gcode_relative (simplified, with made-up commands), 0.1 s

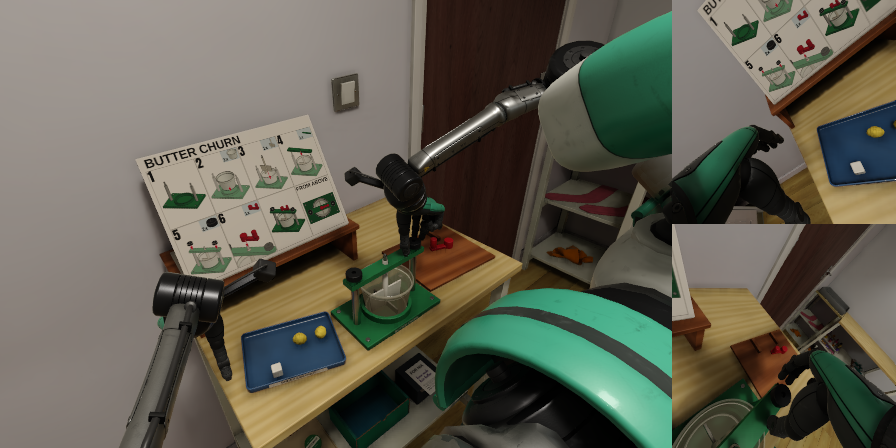R 469 -81 147, 1 0 -100, 34 -94 0, 50, tips 13 12 125, 23 77 125, 7 77 125, -10 41 66, -22 39 60. L 491 357 125, 0 0 -100, -100 -1 0, 96, tips 15 12 123, 21 -106 124, 4 -106 125, -13 -107 122, -28 -104 102. Base. Camera 17 406 601, 71 -47 -52, -59 -80 -8

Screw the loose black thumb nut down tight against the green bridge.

T1 G91 G1 X-0.3 Y-0.6 Z0.6 A-0.1 B0.1 C9.2 S45.6
